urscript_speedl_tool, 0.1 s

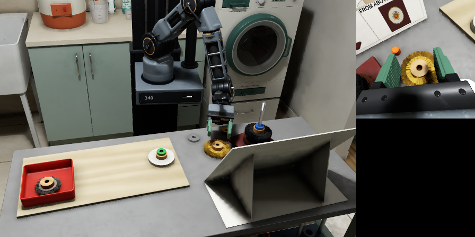R 180 737 996, -10 43 -90, -99 -1 11, 60. Camera 814, 2 57 82, 100 -4 0

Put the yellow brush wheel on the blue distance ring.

speedl(in_tool([-0.006, -0.001, 0.004, 0.00, 0.00, 0.00]), a=5)
rq_move(93)
